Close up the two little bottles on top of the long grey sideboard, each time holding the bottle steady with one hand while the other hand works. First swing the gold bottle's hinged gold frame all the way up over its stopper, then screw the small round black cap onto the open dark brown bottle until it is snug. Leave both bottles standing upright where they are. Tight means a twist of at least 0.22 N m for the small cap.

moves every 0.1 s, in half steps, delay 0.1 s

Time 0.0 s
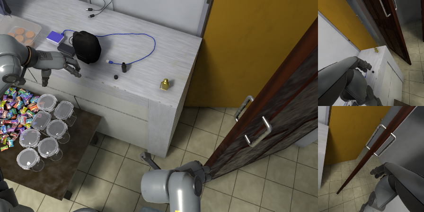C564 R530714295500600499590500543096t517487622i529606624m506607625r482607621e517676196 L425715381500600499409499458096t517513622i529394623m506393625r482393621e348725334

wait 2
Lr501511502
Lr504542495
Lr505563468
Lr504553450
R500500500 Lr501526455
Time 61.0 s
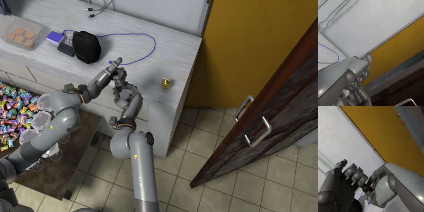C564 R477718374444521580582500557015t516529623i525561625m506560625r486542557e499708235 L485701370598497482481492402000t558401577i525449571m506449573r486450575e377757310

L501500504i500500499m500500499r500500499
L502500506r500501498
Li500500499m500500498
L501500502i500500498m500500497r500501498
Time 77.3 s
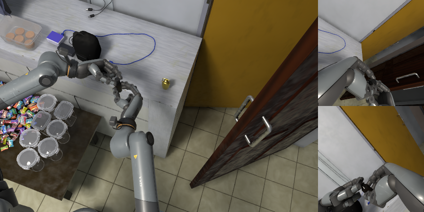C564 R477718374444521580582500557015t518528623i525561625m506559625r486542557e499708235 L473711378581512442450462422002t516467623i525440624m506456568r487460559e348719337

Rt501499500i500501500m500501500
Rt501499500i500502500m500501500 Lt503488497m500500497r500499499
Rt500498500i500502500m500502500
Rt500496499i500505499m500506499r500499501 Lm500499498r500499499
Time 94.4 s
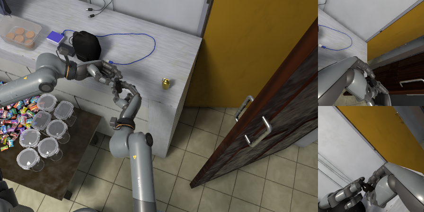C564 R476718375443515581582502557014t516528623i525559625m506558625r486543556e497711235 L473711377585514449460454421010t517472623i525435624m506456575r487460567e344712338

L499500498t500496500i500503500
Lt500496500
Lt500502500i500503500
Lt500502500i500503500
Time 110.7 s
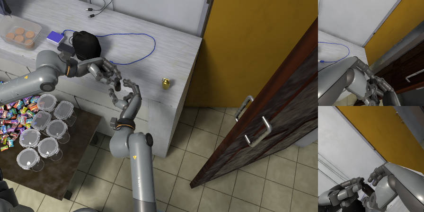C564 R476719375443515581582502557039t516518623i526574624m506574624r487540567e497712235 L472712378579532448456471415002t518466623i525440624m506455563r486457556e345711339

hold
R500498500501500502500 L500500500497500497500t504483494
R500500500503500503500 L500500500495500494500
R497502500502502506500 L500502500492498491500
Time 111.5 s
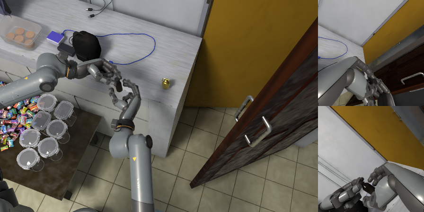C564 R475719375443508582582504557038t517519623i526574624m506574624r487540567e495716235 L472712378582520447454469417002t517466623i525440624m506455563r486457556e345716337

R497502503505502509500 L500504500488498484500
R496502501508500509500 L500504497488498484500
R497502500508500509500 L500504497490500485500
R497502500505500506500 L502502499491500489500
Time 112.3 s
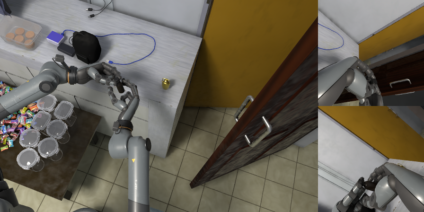C564 R474719376443497582582508557038t517519623i526574624m506574624r487540567e490722236 L473712378585496447449466421002t517466623i525440624m506455563r486457556e347726332

hold
hold
L500500500503500503500
L500498500505500506500
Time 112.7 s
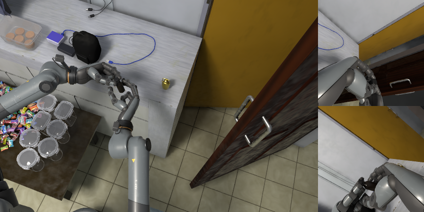C564 R474719376443497582582508557038t517519623i526574624m506574624r487540567e490722236 L473712378585496447449466421002t516466623i525440624m506455563r486457556e347726332

L500496500509500511500e492474512
L500496500512500514500
L500496500513502515500
L499496498515502517500
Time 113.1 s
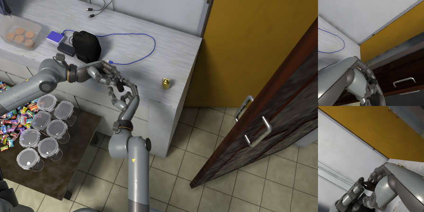C564 R474719376443497582582508557038t517519623i526574624m506574624r487540567e490722236 L473712378584507447451468419002t516466623i525440624m506455563r486457556e346720335

L500494500515502517500
L502494499515502517500
L500494500515500517500
L500496500513500518500
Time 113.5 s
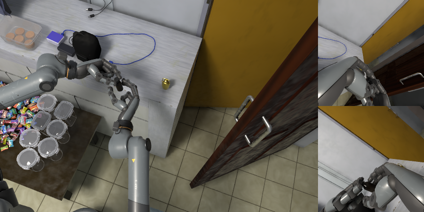C564 R474719376443497582582508557038t517519623i526574624m506574624r487540567e490722236 L472712378582524447454471416002t516466623i525440624m506455563r486457556e345714338

L500496500515502517500
L502496499513502515500
L502496499511500512500
L500498500507500508500
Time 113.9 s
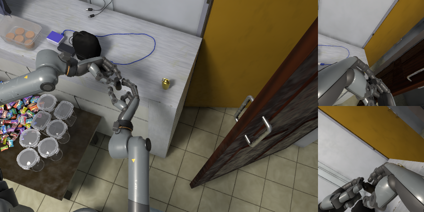C564 R474719376443497582582508557038t517519623i526574624m506574624r487540567e490722236 L472712378577539450457474414002t516466623i525440624m506455563r486457556e345709341

L499498498t506483495i499518493
hold
L500500500500500500500
hold
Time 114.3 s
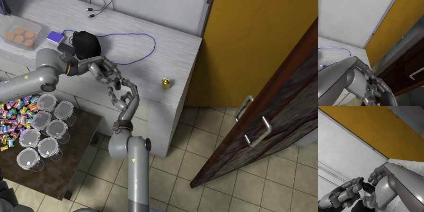C564 R474719376443497582582508557038t517519623i526574624m506574624r487540567e490722236 L472711378576541450457475413002t517467623i525440624m506455563r486457556e345708341

Rt500502500i500498500m500498500
R500500500502500499500i500499500m500499500r500500499
R500500500503500497500t500507500i500498500m500497500r500500498
R503500500505500493500t500500501i500501500m500500501r500499500
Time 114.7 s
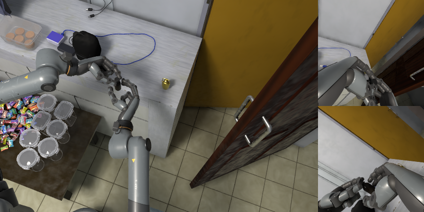C564 R474719376443497582582507557036t517520623i526573624m506573624r487540567e490722236 L472712378576541450457475413002t517467624i525440624m506455563r486457556e345708341

R503498500505502490500t500504500i500498500m500498500r500500499
R501498502505502493500t500498500i500499500m500501500r500500501
R498500501503500495500
R500500500m500501500
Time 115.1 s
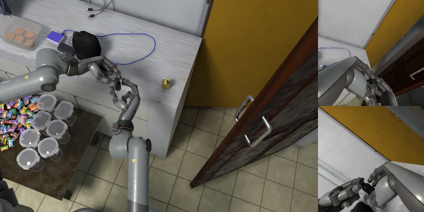C564 R475719376444497583583501556032t517523624i526572624m506571625r487540566e489723236 L472712378576541450457475413002t517467624i525440624m506455563r486457556e345708341

R502500499502500499500
hold
Rt500503500i500499500m500497500
Rt500505500i500496500m500495500
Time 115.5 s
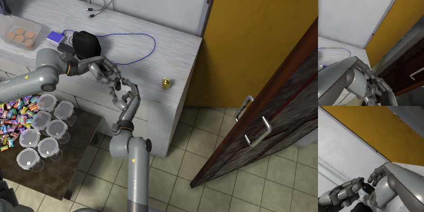C564 R475719376443497582582499557034t517521623i526572624m506572624r487540567e489724236 L472711378576541450457475413002t517467624i525440624m506455563r486457556e345708341

Rm500495500
Rt500504500i500497500m500495500
Rt500504500i500497500m500495500
Ri500497500m500495500
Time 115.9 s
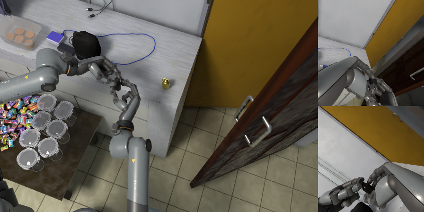C564 R475719376443497582582499557024t517527623i525568624m506566625r487540567e489724236 L472712378576541450457475413002t517467624i525440624m506455563r486457556e345708341

Rt500503500i500497500m500495500
Rt500499500i500497500m500500499 Lt503482494
Ri500497501m500501500
Rt500499500i500496501
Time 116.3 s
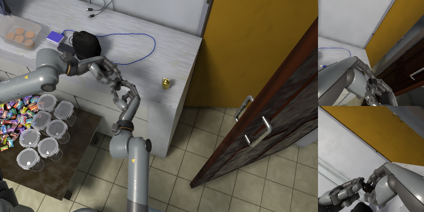C564 R475719376443497582582499557021t517527624i525565624m506564625r487540567e489724236 L472712378576541450457475413002t517467624i525440624m506455563r486457556e345708341

Rt500503500i500501500m500499500
Rt501507499i500499499m500496499r500500499
Rt501512497i500497498m500494498r500500497
Rt501512497i500494498
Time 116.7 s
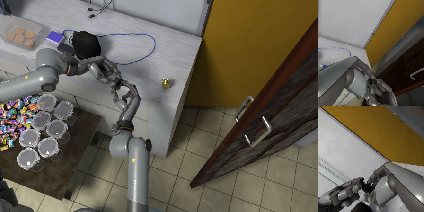C564 R475719376443497582582499557019t517528624i525564625m506564625r487540566e489724236 L472711378576541450457475413002t516466623i525440624m506455563r486457556e345708341

Rt501512497i499494498m500493498r500500497
Rr500500497
Rr500500497
Rr500500497
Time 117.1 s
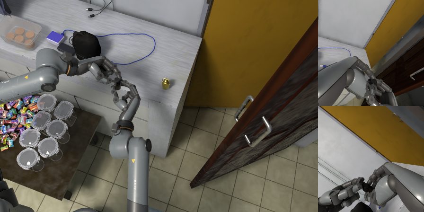C564 R475719376443497582582499557018t517529623i525563624m506563625r487540562e489724236 L472711378576541450457475413002t516466623i525440624m506455563r486457556e345708341

hold
Rt502514496i499493498m500492497r500501497
Rt502522493i499489497m500489495
R501498502t503525491i499488496m500487494
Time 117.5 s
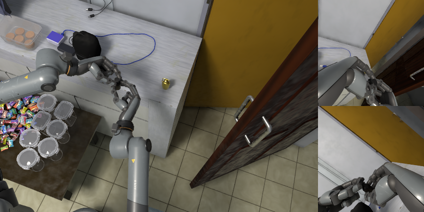C564 R475719376443497582582499557017t517529623i525563624m506563625r487541559e489724236 L472711378576541450457475413002t516466623i525440624m506455563r486457556e345708341

Rt503526491i499488496r500501499 Lt506482494
R500500500r500501499
Rr500501499
hold
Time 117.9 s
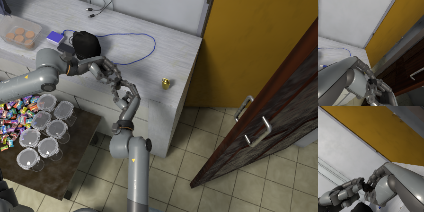C564 R475719377443497582582499557016t516530623i525563624m506563624r487542557e489723236 L472712378576541450457475413002t517467624i525440624m506455563r486457556e345708341

hold
Rt505535484i499483494m500482491
R503500500t506538482i499482493m500481490
Rt506538482m500480490
Ri498481493
hold
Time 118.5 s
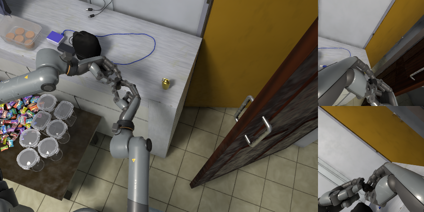C564 R475719377443497582582499557016t516530623i525562624m506562624r486542557e489723236 L472712378576541450457475413002t517466624i525440624m506455563r486457556e345708341

hold
Rt508546474i498477490m500476487
Rt509548472i498476489m500475486
hold
Rm500474486
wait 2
L500498500495500504500t505476490i498524489m500500501e498486504
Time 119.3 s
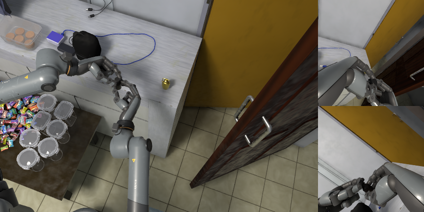C564 R475719377443497582582499557015t516531623i525562624m506562625r486542557e489723236 L472712378576541450457475413002t517466623i525440624m506455563r486457556e345708341

L500498500492500507500t506474489i498525488
L500500500494500505500
L500500500
hold
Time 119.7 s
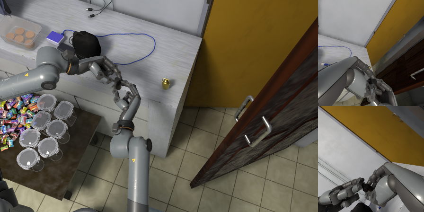C564 R475719377444497582583499556015t516530623i525562624m506562624r486542557e489723236 L472712378575542449458470414001t516465623i525440624m506455564r486457556e346706342

hold
L500498500494500502500t508466483i497534480
L500498500491500505500t509464481i497536478
hold
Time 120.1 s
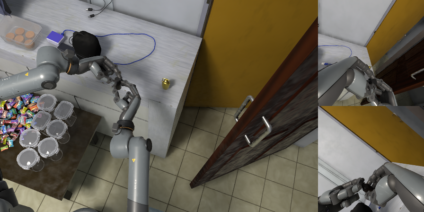C564 R475719377444497582583499556015t516530623i525562624m506562624r486542557e489723236 L472711378575542448459469415001t515465623i525440624m506455564r486457556e346705342

L500500500t511464481
Rt510548471m500474485
hold
L500500500500502500500t511462479i497537476
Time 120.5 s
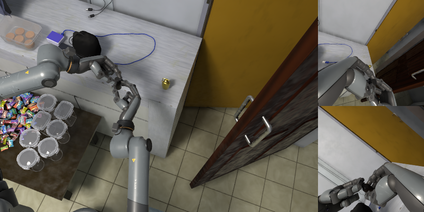C564 R475719377444497583583499556015t516531623i525562624m506562624r486542557e489723236 L473711378574542448459466415000t514465623i525440624m506455564r486457556e347705343

L501502502498506501500t512461478i497538475
L501502502498512501500
L501500502500514500500
L501500502500514500500
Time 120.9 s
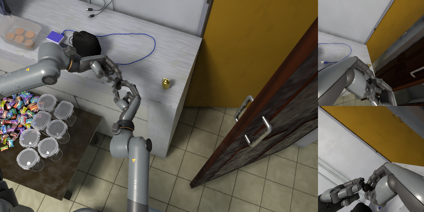C564 R475719377444497583583499556015t516531623i525562624m506562624r486542557e489723236 L473712379572542444455465417000t514465623i525441624m506455564r486457556e348705344

hold
hold
hold
L502500499500508500500t512458475i497539474
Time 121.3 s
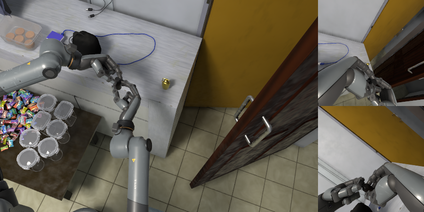C564 R475719377444497583583499556015t516530623i525562624m506562624r486542557e489723236 L473712379568541440451465420001t515465623i525441624m506455564r486457556e349705345

L503500500498514501500t512456473i497541472
L503502503498514501500
L501500502498514501500
L500500500
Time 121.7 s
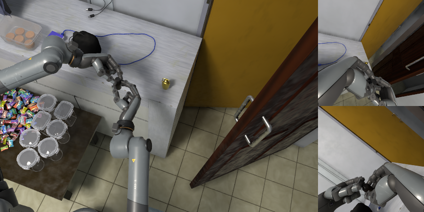C564 R475720377444497583583499556014t517531623i525562624m506561624r486542557e489723236 L473712379563541434444464425000t514464623i525440624m506455564r486457556e353705347

hold
hold
Rt506537482i498481493m500481490 Lt514460476i498539474m500500499
Rt502514496i499493498m500493497 Lt513465482i497534480
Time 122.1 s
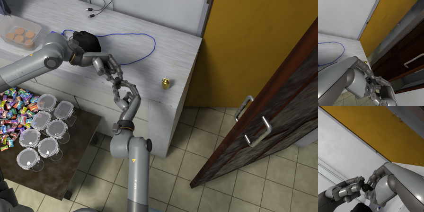C564 R475719377444497583583499556014t517531623i525562624m506561624r486542557e489723236 L473711379561541432443464426000t514464623i525440624m506455564r486457556e353705348

Rt500499500i500501500m500501500 Lt513471486i498529485
Rt500499500i500501500 Lt511474489i498525488
Rt500499500i500502500m500502500 Lt510476490i498523489
R500500500t500500499i500502500m500503500 Lt508478491i498522490
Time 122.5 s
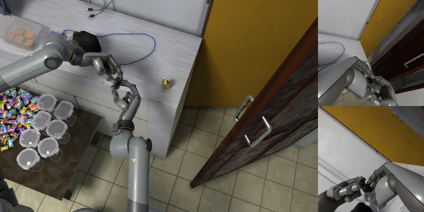C564 R475719377443497582582499557019t517527624i525564625m506562624r486542557e489723236 L473712379561541432443464426001t518466623i525440624m506455563r486457556e353705348

Rt500496499i501506500m500506500r500499501 Lt507479492i498521491
Rt500491499i501510500m500510500r500499505 Lt506481493i498520492
Rt500491500i501508500m500508500r500498506
Rt500493500i500503500r500498506 Lt505482494i498519492
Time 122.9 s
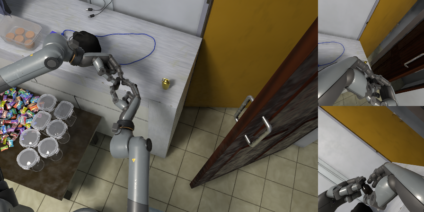C564 R475719377443497582582499557036t517520623i526573625m506572624r487541561e489723236 L473712379561541432443464426002t520466623i525439625m506455563r486457556e353705348

Rt500499500r500499505
Rt500502500r500500504
Lt503482494
hold
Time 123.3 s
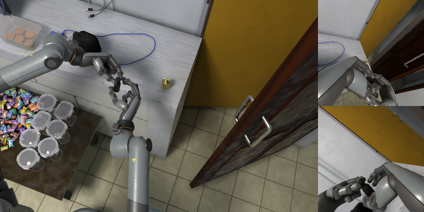C564 R475719377443497582582499557038t517519623i526573625m506573624r487540566e489723236 L473712379561541432443464426003t521467624i525439624m506455563r486457556e353705348

L500498500502498499500t502482494
L499500498503492497500
L497500497506484495500
L496498495508478493500e472494480
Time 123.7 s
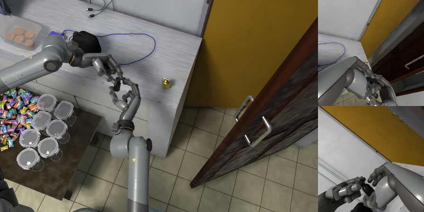C564 R475719377443497582582499557037t517520623i526573625m506573624r487540566e489723236 L473712379564542436445466423002t519467624i525440624m506455563r486457556e352706347

L498498494508478493500
L498500494506478495500
L499498496506480495500
L500498497505488496500
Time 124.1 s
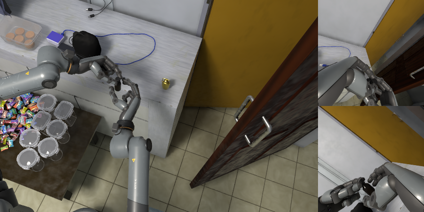C564 R475719377443497582582499557037t517520623i526573625m506573624r487540566e489723236 L473712379577542451459473413002t519467624i525440624m506455563r486457556e345705342

hold
hold
hold
R499500498497500503500
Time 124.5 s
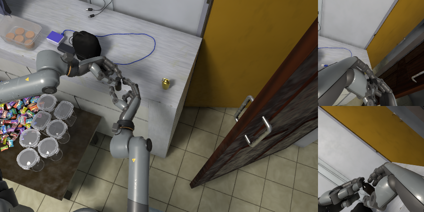C564 R475719377443497582582499557037t517520623i526573625m506573624r487540566e489723236 L473712379578541453460474412002t519467624i525440624m506455563r486457556e345705341

R499498498493500504500t500504500i500498500m500498500r500500499 Lt502482494i498517493
R499496498488500505500t500501500i500499500r500500501
R499498498487500506500t500502500i500499500m500499500r500500501
R499498498488498505500t500506499i500497499m500497499r500500499
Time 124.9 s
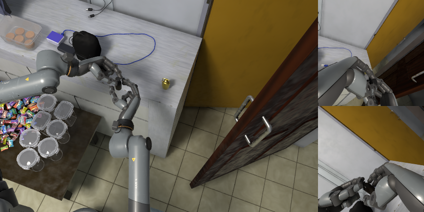C564 R475719377444500583582506556033t517522623i526571625m506571624r487540567e491721236 L473712379578541453460474412002t517466623i525440624m506455563r486457556e345705341

R499498498491498505500t500501500i500499500m500499500r500500499
Ri500501500m500500501r500500499
Rt500497501r500500501
hold
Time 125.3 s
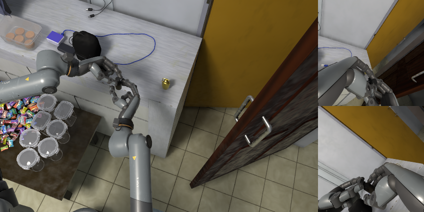C564 R475719376443503582582511557031t517523623i526571624m506571625r487540566e493717236 L473712379578541453460474412002t517466623i525440624m506455563r486457556e345705341

Rt500504500i500496500m500494499
Rt500505500m500494499
Rt500505500i500496500m500494500
Rt500504500i500496500m500501500
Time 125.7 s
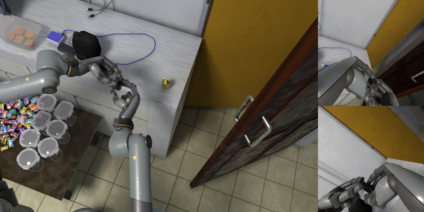C564 R475719376443503582582511557024t517526623i525568624m506567625r487540567e493717236 L473712378578541453460474412002t517466623i525440624m506455563r486457556e345705341

Rt500503500i500496500
Rt500503500i500496500
Rt500504500i500501500
Rt500504500i500501500
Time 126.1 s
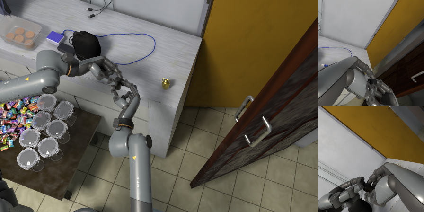C564 R475719376443503582582511557021t517529624i525565625m506568625r487540567e493717236 L473712378578541453460474412002t517466623i525440624m506455563r486457556e345705341

Rt500502499i500497499m500498499
Rt501505499i499493499m500496499r500500498
Rt501509497i499491498m500494498r500500497
Rt501510497
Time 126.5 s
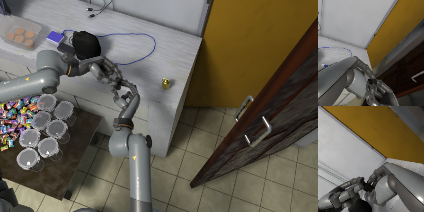C564 R475719376443503582582511557019t517531623i525565625m506567624r487540565e493717236 L473712379578541453460474412002t517466623i525440624m506455563r486457556e345705341

Rt501511497r500500497
Rm500496499r500500497
hold
Rr500500497
